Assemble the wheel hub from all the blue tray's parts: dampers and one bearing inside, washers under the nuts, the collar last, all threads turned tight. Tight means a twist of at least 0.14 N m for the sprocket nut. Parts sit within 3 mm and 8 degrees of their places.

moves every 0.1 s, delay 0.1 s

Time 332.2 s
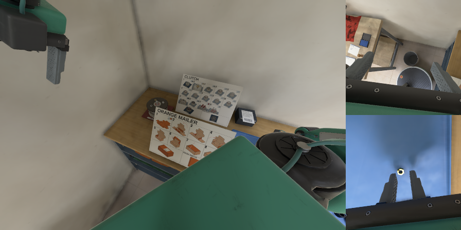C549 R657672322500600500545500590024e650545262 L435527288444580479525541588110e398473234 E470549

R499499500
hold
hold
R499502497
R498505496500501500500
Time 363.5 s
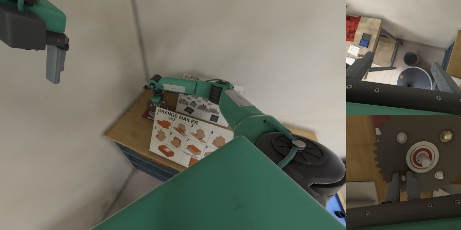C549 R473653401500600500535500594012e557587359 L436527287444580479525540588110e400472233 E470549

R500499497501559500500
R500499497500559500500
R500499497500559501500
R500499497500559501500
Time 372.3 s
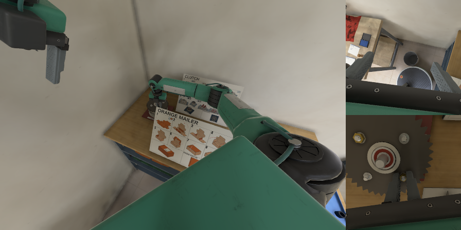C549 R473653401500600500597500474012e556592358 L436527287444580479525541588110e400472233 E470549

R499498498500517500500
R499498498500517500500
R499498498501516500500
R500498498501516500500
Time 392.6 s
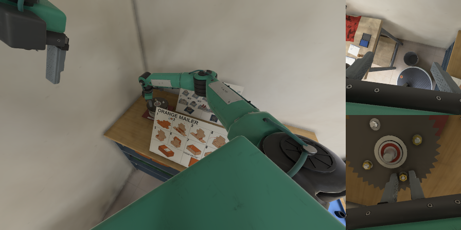C549 R457652407500600500527500404021e536575361 L436527287444580479525540588110e400472233 E470549

R500498498499441500500
R500499499500441500500
R500499499500441500500
R500499499500440500500
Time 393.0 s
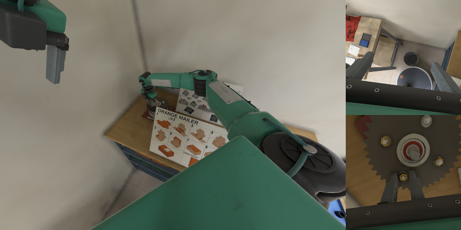C549 R457652407500600499591500458021e536575361 L436527287444580479525540588110e400472233 E470549

R500499498500440500500
R501499499500441500500
R501499499500441500500
R500498499500441500500
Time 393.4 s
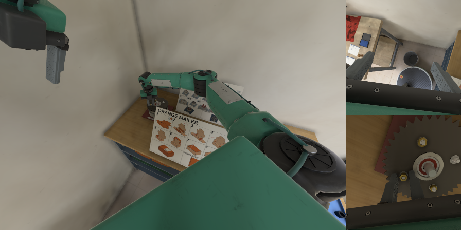C549 R457652407500600499594500533021e536575361 L436527287444580479525540588110e400472233 E470549

R500498498500441500500
R500499498500441500500
R500499499500441500500
R500499499500441500500
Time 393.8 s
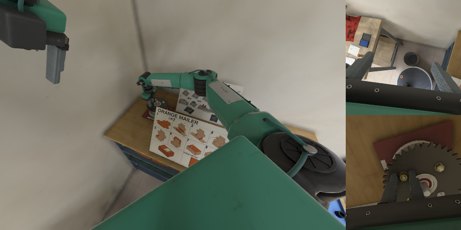C549 R457652407500600500525500597021e536575361 L436527287444580479525540588110e400472233 E470549

R500499498500441500500
R501499498500441500500
R501499499500441499500
R500498499500441499500
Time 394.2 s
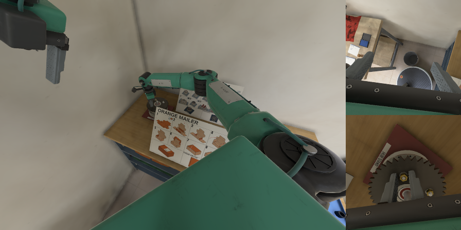C549 R457653407500600500442500582021e536575362 L436527287444580479525540588110e400472233 E470549

R499498498499441500500
R500499498499441500500
R501499499500441500500
R501499499500442500500
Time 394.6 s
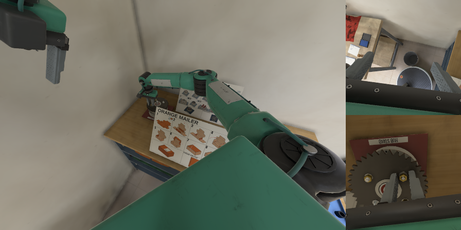C549 R457652407500600500400500507021e536575362 L436527287444580479525540588110e400472233 E470549

R500498499500442500500
R500499498500456499500
R500499498500479499500
R500499498500495500500
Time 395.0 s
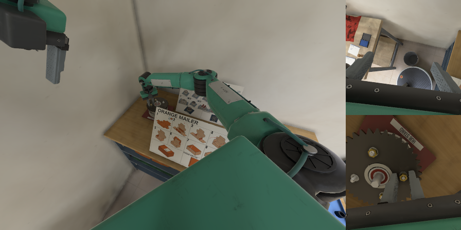C549 R457652407500600500414500449021e536574361 L436527287444580479525540588110e400472233 E470549

R500498499
R500499499500500500488
hold
R500499498
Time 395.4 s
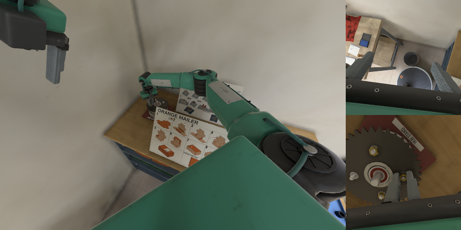C549 R457652407500600500414500448013e536574361 L436527287444580479525540588110e400472233 E470549

hold
R500499498500501500496
R500499498500516500500
R500499498500539500500e496498499
R500499498501554500500
R500499498501558500500
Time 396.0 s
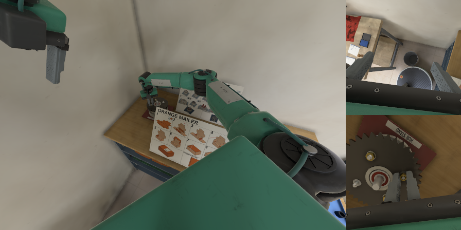C549 R457652407500600500401500484012e536573362 L436527287444580479525541588110e400472233 E470549

R500499498501558500500
R500499498500558501500
R500499498500559501500
R500499498501560500500
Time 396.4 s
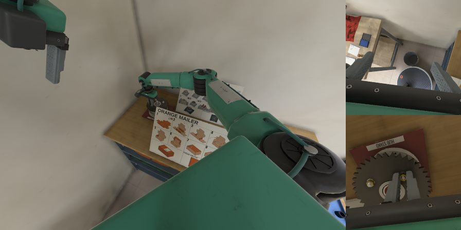C549 R457652407500600500423500564012e536574361 L436527287444580479525540588110e400472233 E470549

R500499498501559500500
R500499498501559501500
R500499498500559501500
R500499498500559500500
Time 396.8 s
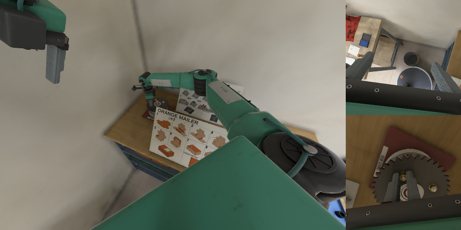C549 R457652407500600500500500600012e536574361 L436527287444580479525540588110e400472233 E470549

R500499498501559500500
R500499498501559500500
R500499498500559500500
R500499498500559500500e495499499
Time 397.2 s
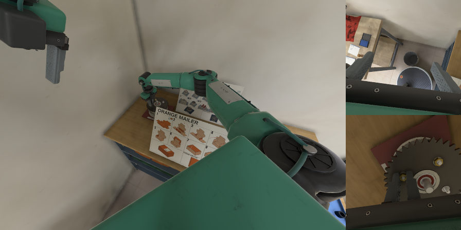C549 R457652407500600500569500572012e536575361 L436527287444580479525540588110e400472233 E470549

R500499498501559500500
R500499498501559500500
R500499498501560500500
R500499498500559500500
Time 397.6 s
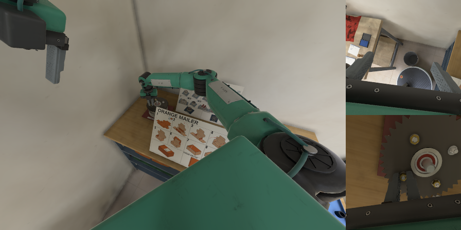C549 R457652407500600500600500493012e536574361 L436527287444580479525540588110e400472233 E470549

R500499498500559501500
R500499498501559501500
R500499499501559500500
R500499499500559500500
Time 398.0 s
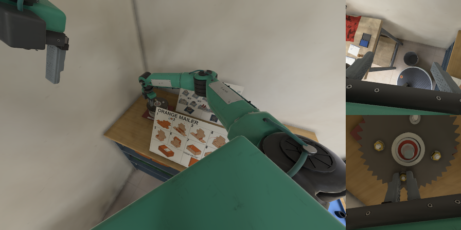C549 R457652407500600500559500419012e536575361 L436527287444580479525540588110e400472233 E470549

R500499498500544500500
R500499498500520500500
R500499498500505500500
hold
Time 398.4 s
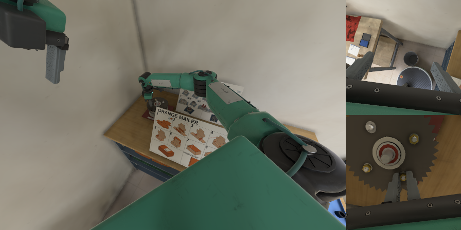C549 R457653407500600500502500400012e536575361 L436527287444580479525540588110e400472233 E470549

R500499499500500500510
R500499499500500500509
hold
hold
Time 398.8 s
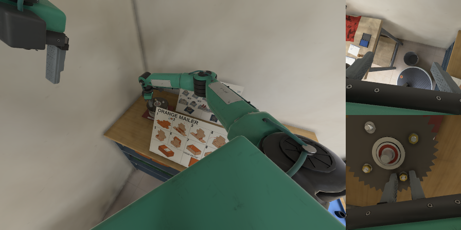C549 R457653407500600500501500400021e536576361 L436527287444580479525540588110e400472233 E470549

hold
R500498498500485500500
R500498498500461500500
R500499499500446500500
R501499499500442500500
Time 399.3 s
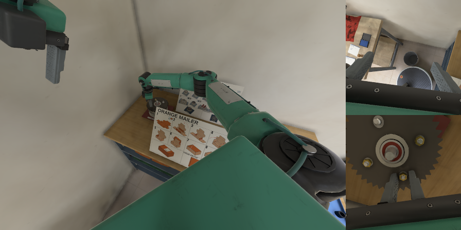C549 R457652407500600500527500404021e536575361 L436527287444580479525540588110e400472233 E470549

R500499498500441500500
R500499499500441500500
R500499499500441500500
R500499498500440500500
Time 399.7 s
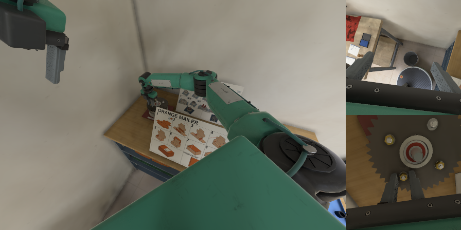C549 R457653407500600500595500468021e536575361 L436527287444580479525540588110e400472233 E470549

R500498498500441500500
R501498499500441499500
R501499499500441499500
R500499498500441500500
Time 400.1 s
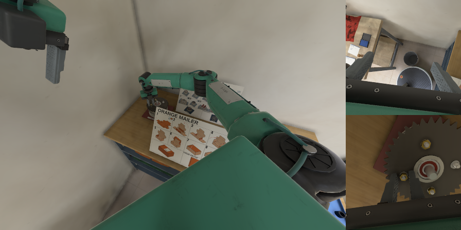C549 R457652407500600500585500553021e536575361 L436527287444580479525540588110e400472233 E470549

R500499498499442500500
R500499499499441500500
R500499499500441500500
R500499499500441500500e497497499
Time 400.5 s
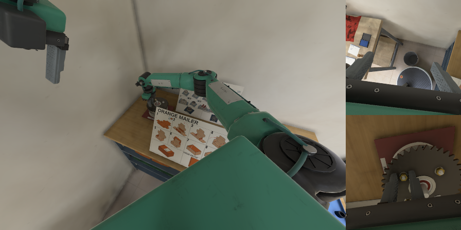C549 R457653407500600499525500597021e536575361 L436527287444580479525540588110e400472233 E470549

R501499499500441500500
R500498498500441500500
R500498498500442499500
R500498499500442499500
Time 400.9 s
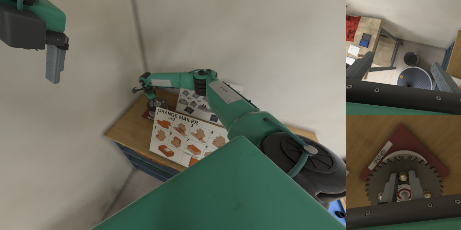C549 R457653407500600500442500581021e536574362 L436527287444580479525540588110e400472233 E470549

R500499499499441500500
R500499498499441500500
R501499498500441500500
R501499499500441500500
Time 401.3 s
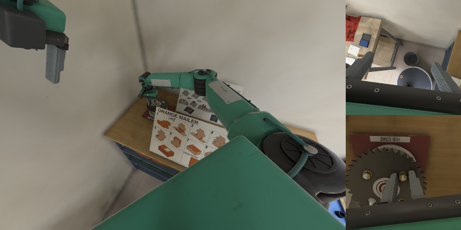C549 R457653407500600500400500497021e536574362 L436527287444580479525540588110e400472233 E470549

R500499499500456499500
R500499498500480499500
hold
hold
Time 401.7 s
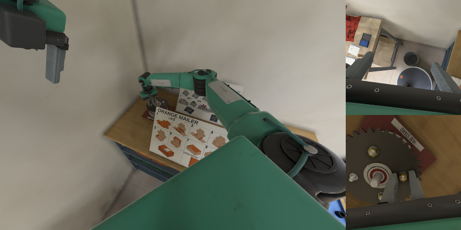C549 R457653407500600500414500449021e536574362 L436527287444580479525540588110e400472233 E470549

R500498499500500500488
hold
hold
hold
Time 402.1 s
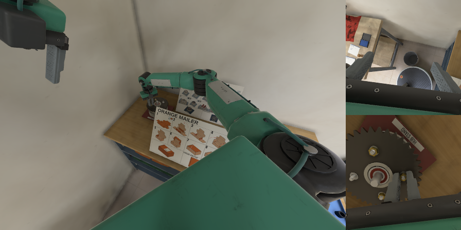C549 R457653407500600500414500449012e536574362 L436527287444580479525540588110e400472233 E470549

R500499498500500500496
R500499498500515501496
R500499498501539501500
R500499498501554500500
R500499498500558500500
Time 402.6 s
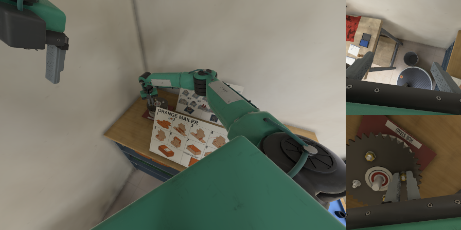C549 R457653407500600500404500473012e536574362 L436527287444580479525540588110e400472233 E470549

R500499498500559500500
R500498498501559500500
R500498498501558501500e497499500
R500498499501558501500
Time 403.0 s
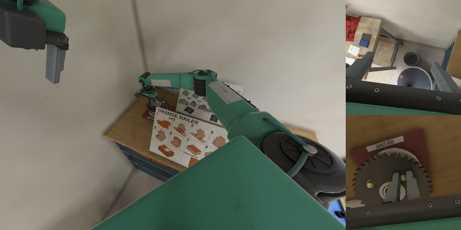C549 R457653407500600500418500557012e536575361 L436527287444580479525541588110e400472233 E470549

R500498499500559501500
R500498499500559500500
R500498499501558500500
R500498499501559500500
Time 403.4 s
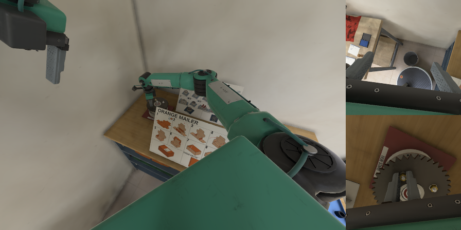C549 R457653407500600499501501600012e536575361 L436527287444580479525540588110e400472233 E470549

R500498499501559500500
R500498498501559500500
R500498498501559501500
R500498498501558501500
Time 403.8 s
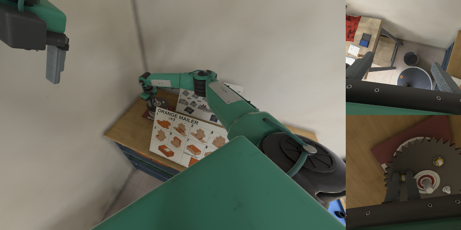C549 R457653407500600500570500572012e536575361 L436527287444580479525541588110e400472233 E470549

R500498498500558500500
R500498498500559500500e495500499
R500498499500559500500
R500498499501560500500
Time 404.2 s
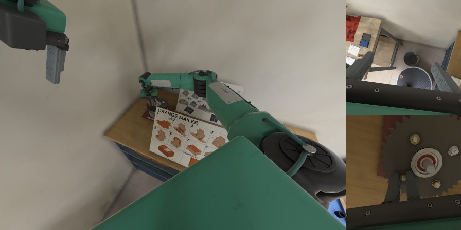C549 R457653407500600500600500494012e536575361 L436527287444580479525540588110e400472233 E470549

R500498498501559500500
R500498498501559500500
R500498498500559501500
R500498498500559501500
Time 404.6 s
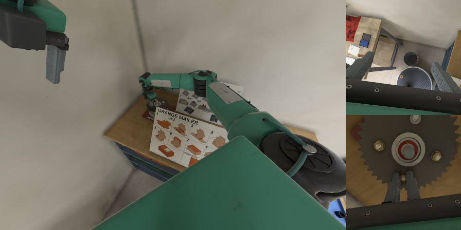C549 R457653407500600500549500413012e536576361 L436527287444580479525541588110e400472233 E470549

R500498498500543500500e495500499
R500498498500520500500
R500498498500505500500
hold
